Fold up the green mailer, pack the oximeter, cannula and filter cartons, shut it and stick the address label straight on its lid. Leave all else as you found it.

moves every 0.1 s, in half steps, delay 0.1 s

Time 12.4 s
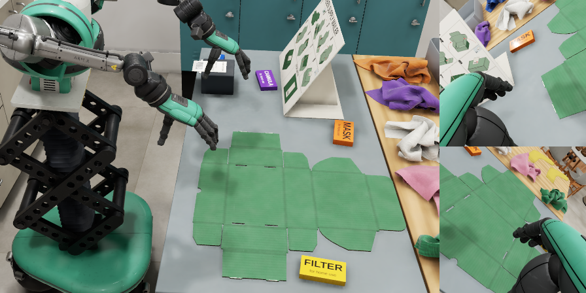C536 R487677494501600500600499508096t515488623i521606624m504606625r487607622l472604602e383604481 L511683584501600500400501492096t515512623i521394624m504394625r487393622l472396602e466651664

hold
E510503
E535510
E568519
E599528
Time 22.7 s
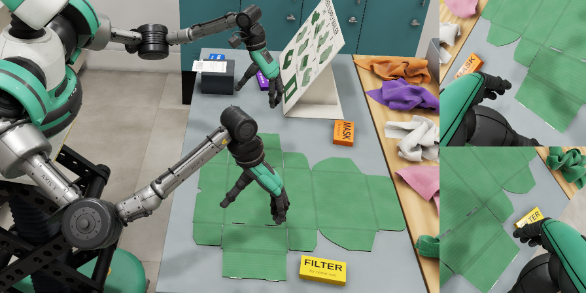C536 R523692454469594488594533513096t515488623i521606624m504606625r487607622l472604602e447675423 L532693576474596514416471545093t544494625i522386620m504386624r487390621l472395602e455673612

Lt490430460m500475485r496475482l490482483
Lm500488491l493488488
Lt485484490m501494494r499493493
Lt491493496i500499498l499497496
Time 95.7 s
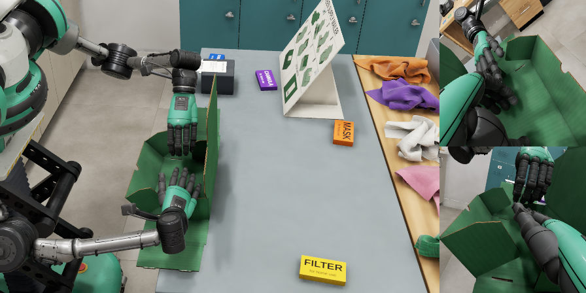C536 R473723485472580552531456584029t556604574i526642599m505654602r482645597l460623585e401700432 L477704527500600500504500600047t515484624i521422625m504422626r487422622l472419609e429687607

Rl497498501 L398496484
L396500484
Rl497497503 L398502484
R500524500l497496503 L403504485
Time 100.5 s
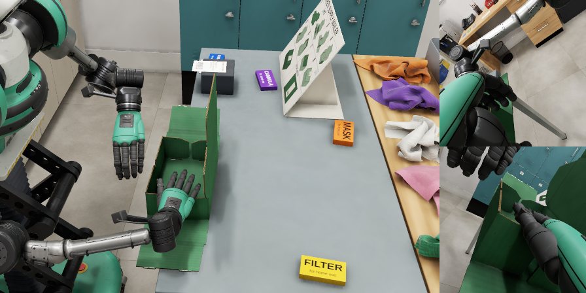C536 R476727485494587548521454586028t555605574i527641600m505654602r482645597l461622586e395702431 L448704504503598482492518598060t515491624i521415625m504415626r487415622l473413609e418698604

L534452499472476496500
L540460501476474496500
Rl499500500 L548472502479472494500
L556480502481470491500
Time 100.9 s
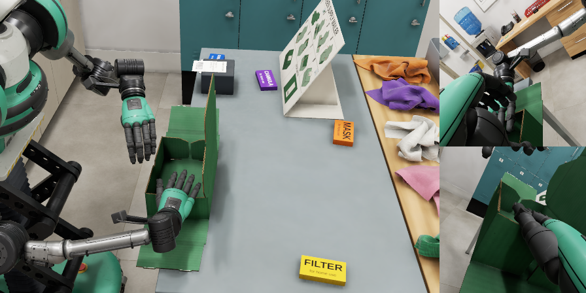C536 R476727485494587548521454586028t555604574i527641600m505654602r482645597l460623584e395702431 L456694503511593464475537589060t515491624i521415625m504415626r487415622l473413609e413700606

Rl499500500 L558484502481468491500
Rt504497503 L558484504481468489500
L558486504483468489500
L558486504483468491500
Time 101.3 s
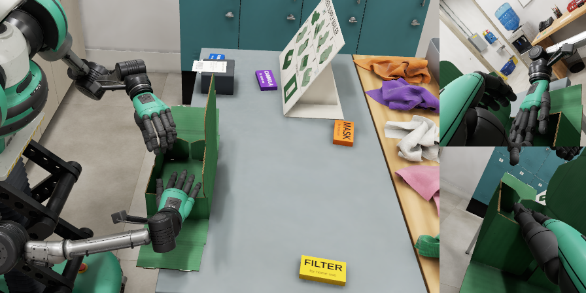C536 R476727485494587549521454586029t556604574i527641600m505654602r482645597l460624583e395702431 L468690503526586456460551576060t515491624i521415625m504415626r487415622l473413609e408703604

Rt504497503 L558484502481468491500
Rt504497502 L558488502483472491500
Rt505497502 L556492504489478493500
L558494504494486494500
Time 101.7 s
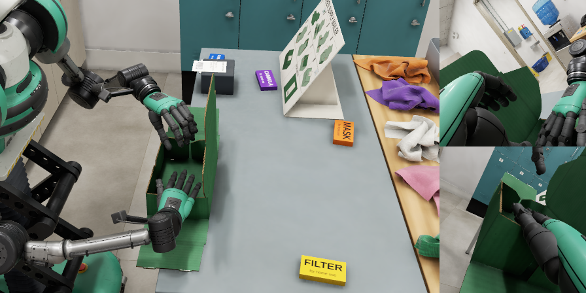C536 R476727485494587548521454586029t556604575i527642600m505654602r482645597l460624583e395702431 L481687504541578453449562559060t515491624i521415625m504415626r487415622l473413609e404707598

Rl500499501 L563498505
Rt503497502 L565500507498498500500
L563502507
L563502505
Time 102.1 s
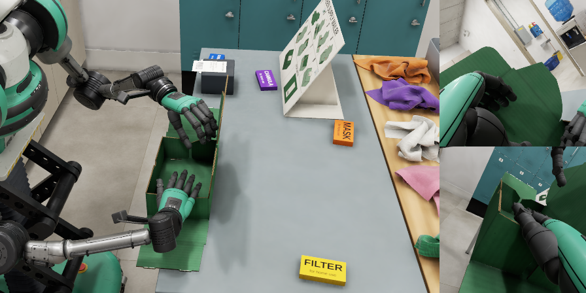C536 R477727485494587548521454586029t555604574i527642600m505654602r482645597l460624583e395702431 L494686505544577453447564555060t515491624i521415625m504415626r487415622l474414609e409706595

Rt503498502 L561502505
Rt503498502l500499502 L555500506l497498499
Rt503498502 L537502505
Rl500499503 L510502505l499499500
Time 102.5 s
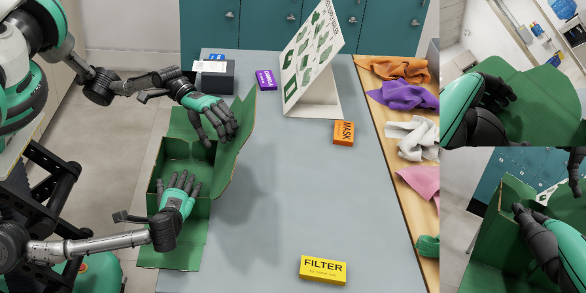C536 R477727485494587548521454586029t556604575i527642599m505654602r482645597l460624583e396702431 L505686507544577453447564555060t515491624i521415625m504415626r488416622l472413609e417702595

Rt504497502l500497504 L477502512e477510508
Rl501496505 L450500522
Rt504497501l500497504 L428498530l501501500
Rl500497504 L425500538
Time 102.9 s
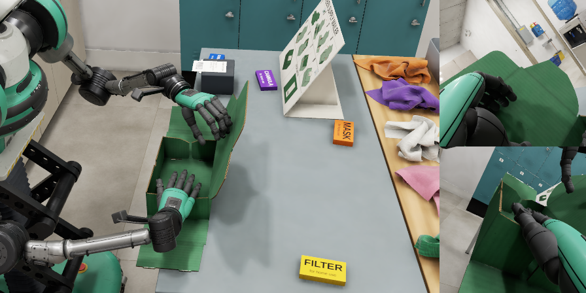C536 R476727485495587548521454586029t556604575i527642599m505654602r482645597l460622586e395702432 L499686510544576453447565555060t515491624i521415625m504415626r487415622l473412609e413703597

Rt504498501 L432504549502502500500l500501500
Rt503498502l500498502 L447508566502506502500
Rt505497502 L467516587500512502500
Rt502498502l500499501 L482520602500514502500e453430618
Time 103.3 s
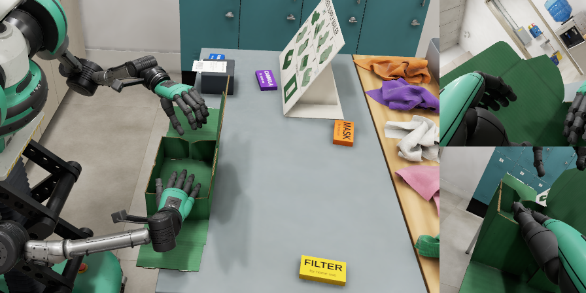C536 R476727485495587548521454586029t557604574i527642599m505654602r482645597l460621588e395702431 L485686522543577452449564557060t515491624i521415625m504415626r487415622l473413609e401703610

Rt503497502 L490522609502516502500e455414614
Rt502498502 L492522609502516502500e453412594
Rt502498502l499501499 L492520609502514502500e447434562
Rl499501498 L492520609502514502500e444474526
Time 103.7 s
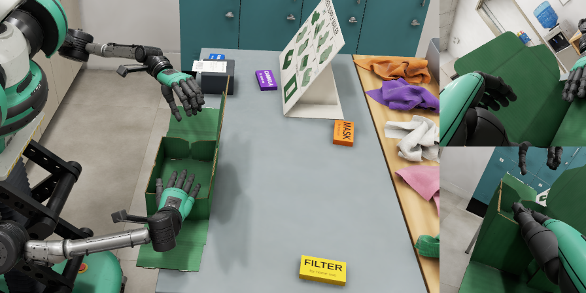C536 R476727486495587548521454586029t557604574i527642599m505654602r482645597l461620589e395702431 L482691545537577449455563563060t515491624i521415625m504415626r487415622l473413609e390687633

L490520609500514502500
Rl499501498 L491520611500516502500
L491520611502516502500
Rt502498502l499502497 L490520607502514502500
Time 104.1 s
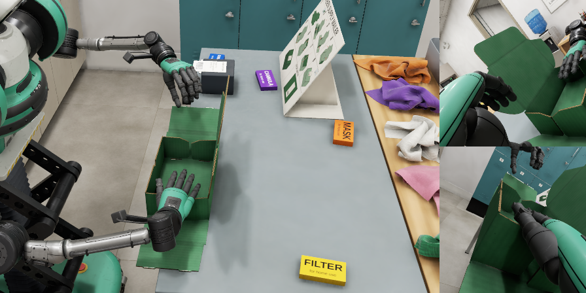C536 R476727486495587548521454586029t556604574i527642599m505654602r482645597l460621588e395702431 L480695568531578446461563567060t515491624i521415625m504415626r487415622l473413609e380685634

Rl499502497 L492522599502514502500e494498500
Rt501498503l499502496 L493526585500512500500e502496504
Rl499502496 L497532562498510500500
Rl499502496 L497544536496506500500
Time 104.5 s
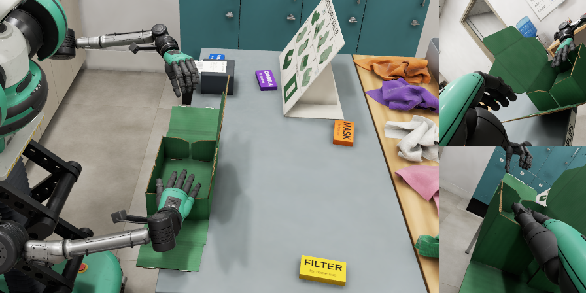C536 R476727486495587548521454586029t555604575i527642599m505654602r482645597l460622587e395702431 L477700588527578443467563571060t515491624i521415625m504415626r487415622l473413609e377686634

Rt503497502l500502496 L499554514494504498500
Rl499502495 L500560500494502496500
Rt504497501l499503494 L502558494494500496500
Rl499503494 L501554490494500498500
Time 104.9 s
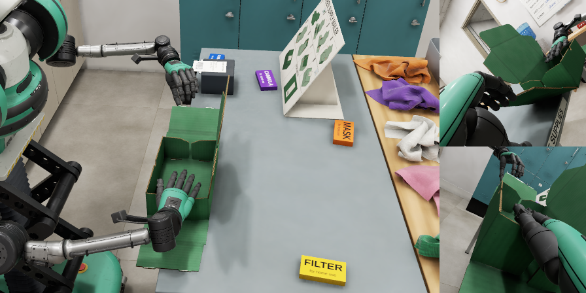C536 R476727485495587548521454586029t553604575i527642599m505654602r482645597l460623585e395702431 L477711590527575439470567568060t515491624i521415625m504415626r487415622l473413609e378690630

Rt503498502l499503494 L502542480494500498500
Rt504498502l499503494 L502528468496500498500e499514484
Rl499503493 L499512456496500498500e493508488
Rt505497501l499502494 L500496450498502498500
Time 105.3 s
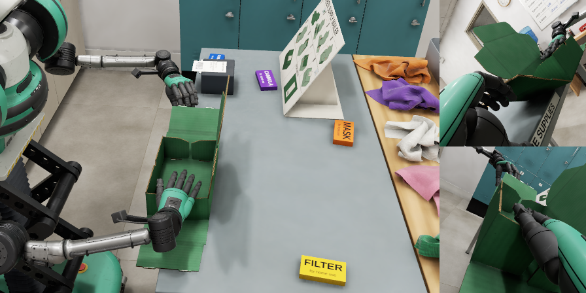C536 R476727485494587548521454586029t555604575i527642599m505654602r482645597l460626581e395702431 L477718585528572436471570566060t515491624i521415625m504415626r487415622l473413609e378695626

Rl498502494 L504480450498508500500
Rl498502495 L508464451500512500500
Rl498501495 L512456453500516500500
Rt506497502l499501496 L512456451500520500500
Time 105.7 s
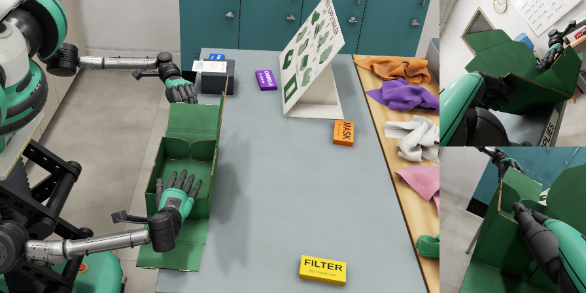C536 R476727486494587548521454586029t555604574i527642599m505654602r482645597l459629577e395702432 L477713575524571434476571567060t515491624i521415625m504415626r487415622l473413609e380696625

Rt506496502i500502497l499500497 L512458451500524500500
Rl499500497 L512462449502528500500
Rt503497503l499500498 L512466447502532500500
Rt505496503l499500498 L508474453502528502500
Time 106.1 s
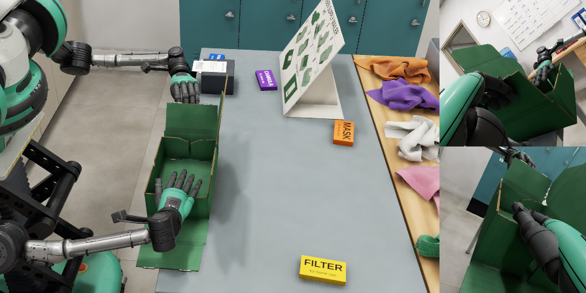C536 R476727486494587548521454586029t557603573i527642599m505654602r482645597l459629577e395702432 L479705564511571431489570571060t515491624i521415625m504416626r487415622l473413609e391694625

Rt505496503i500502497l499500498 L506486473
Rt502497503l499500498 L503496492500504500500
Rl499500498 Lm499499499
Rt499499503l499500498
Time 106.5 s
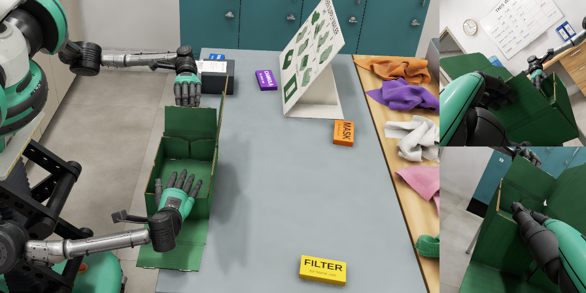C536 R476727486494587548521454586029t557603574i526641600m505654602r482645597l459628578e395702431 L479702560504572431495570572060t515491624i521415625m504416626r487415622l473413609e399694623

Rt499499503l499500498
Rt502498503l499500498
Rt503497502l499500498
Rl499500498 L501498484500506500500m501500501
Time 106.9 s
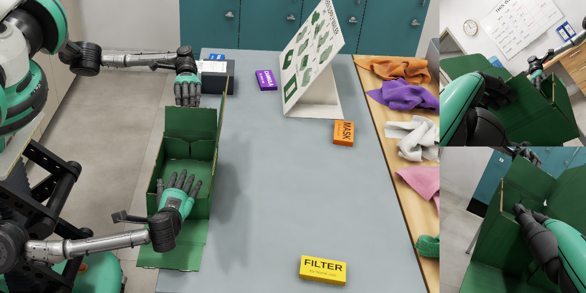C536 R476727486494587548521454586028t554604575i526641600m505654602r482645597l459628579e395702431 L480702560504572430495570572060t515491624i521415625m503415625r487415622l473413609e399694623

Rt504497502l499500497 L501496462500514500500
Rt504498502l499500497 L502498452502516500500e535500485
L502502452502512500500
Rt504497501l499501497 L501506456
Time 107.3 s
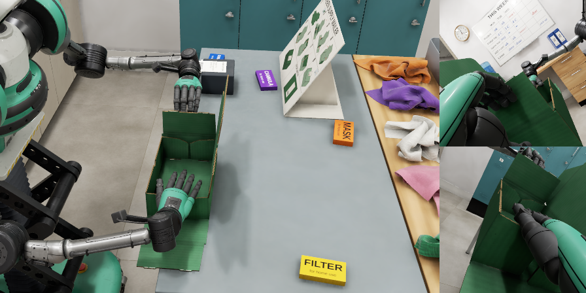C536 R476727486494587548521454586028t554604575i526641600m505654602r482645597l459627579e395702432 L479701553498572431502569572060t515491624i521416625m504415626r487415622l473413609e404694621

Rt505497501l499501497 L499510458502502500500
Rt505497501l499501497 L499512462506500500500
Rl499501497 L499516466510500499500
Rt505497502l499501497 L500522470512500501500i499497500
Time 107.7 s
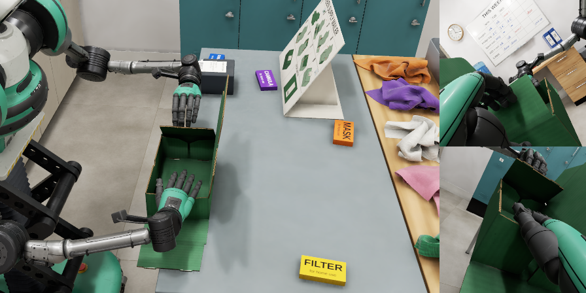C536 R476727486494587548521454586028t555604574i526641600m505654602r482645597l459628579e395702431 L479703545497574433503567574059t515491624i521417625m504416625r487415622l473413609e406695618

Rl499501497 L500526472516500501500
Rt503497502l499501497 L500530476520500498500i500499500
Rl499501497 L501532482524500498500i500501500m499498500
Rl499500497 L501534490528498500500
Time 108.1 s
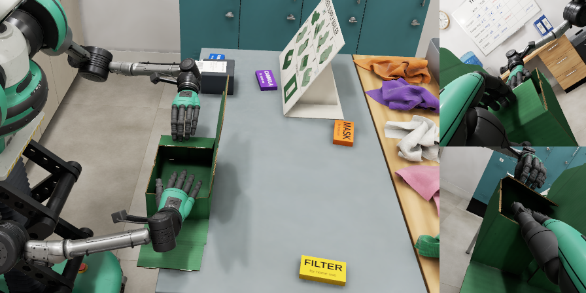C536 R476727486494587548521454586028t556604574i526641600m505654602r482645597l459628578e395702431 L478709540498582442504558581060t515491624i521415625m504416625r487415622l473413609e408695617

Rt503497502l499500497 L502534494532498500500i500501500
Rt502498503l499500497 L502526496524500498500
Rl499500497 L502512498
Rt501498503l500500497
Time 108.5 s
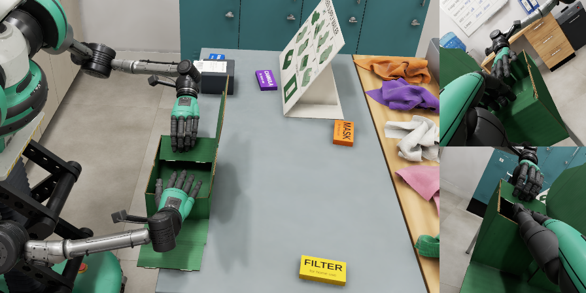C536 R476727485494587548521454586028t555604574i526641600m505654602r482645597l459628578e395702431 L478715540499590457504543590061t515491624i521415625m503414625r487415622l473413609e410693619

Rt499499502 Lm501501500
Rt499499502l500500498
Rl500499500 Lt500499500m501500501
Rl500498502 L506504502504500502500t500494500r500505500l500505500
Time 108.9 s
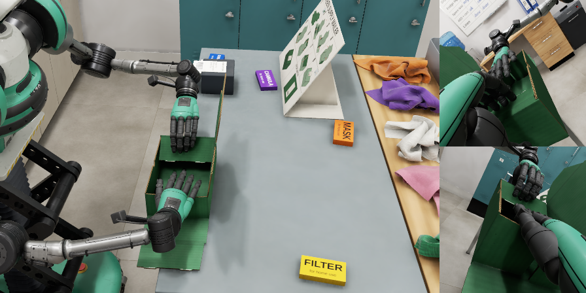C536 R476727486494587548521454586028t552605575i526641600m505654602r482645597l459629575e395702431 L478715540499591458504542590061t515491624i521415625m504414625r487415622l473413609e410693619

R500524500t500499502l500497504 L508510503508500501500
Rl499497504 L508512505510500499500t500495500r500505500l500505500
R498524500t499499502l499498504 L509514507510500499500t500496500r500499500l500504500
Rl500498504 L511514509512500501500t500496500m499500499l500505500
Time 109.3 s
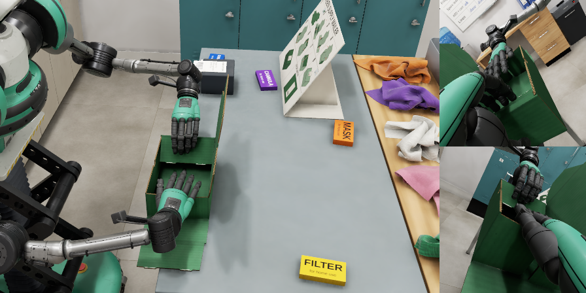C536 R476727485494587548521454586027t552605574i526641600m505654602r482645597l459626579e395702432 L479716541499593462504538592056t515485624i521415625m505414626r487417622l473419609e411692619

Rl500498504 L511512509512500501500
L511512507510498499500t500497500i500501500l500504500
Rl500498503 L510512505510498499500t500497500i500501500l499500500
Rt501498503l500498503 L510512505512500501500
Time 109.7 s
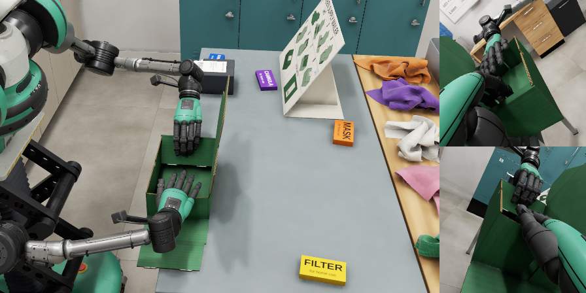C536 R476727485494587548521454586027t550606574i526641600m505654602r482645597l459624582e395702432 L480719543499595469504531595052t515482624i521414625m504413625r488415622l474422609e413691619

Rl501498503 L510514505512500501500t500497500
Rl501498503 L508512503510498501500l499501500
Rl501498503 L508510501510498501500t499498500
Rl500498503 L508510499512500499500t499498500
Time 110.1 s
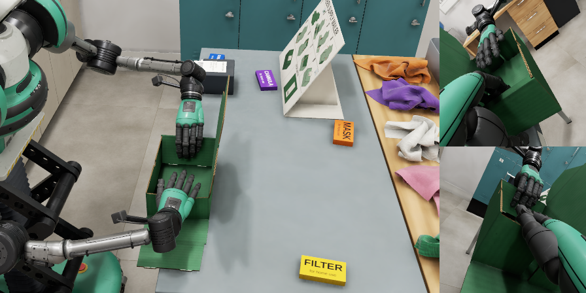C536 R476727485494587548521454586027t550605574i526641600m505654602r482645597l460623585e395702432 L482720544499597477504523597049t516479624i521415625m504413625r488415622l473420609e415690619

Rl500498503 L508510497512500499500t500498500
Rl500498503 L510510497510500501500t500498500
Rl500499502 L510508497510500501500t500498500
L508510495510500501500t500498500
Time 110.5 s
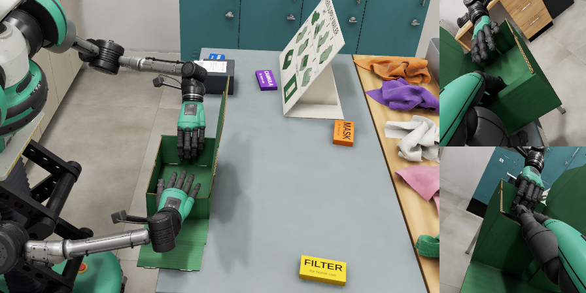C536 R476727486495587548521454586027t550605575i526641600m505654602r482645597l461622586e395702432 L483722544500599484504516599047t515477624i521415625m504413625r488415622l473420609e417689617

L508508495510498501500t500498500
Rt500499501l500496504 L508508495512498501500t500498500
Rl500499501 L508508495512500499500
Rt501499501l499500500 L508506495508500499500t500498500
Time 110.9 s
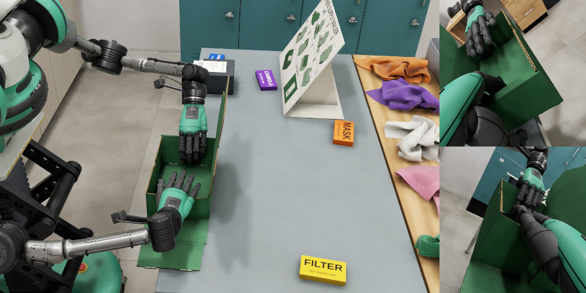C536 R476727486495587548520454586027t549605575i526641600m505654602r482645597l461621588e395702431 L484724543500600493504507600045t515474624i521415625m504413625r488415622l473420609e420688616

Rl499502498
Rl500499501
Rl500497503 Lt500498500
hold
Rl500499500
Rl499501498 Lt500498500
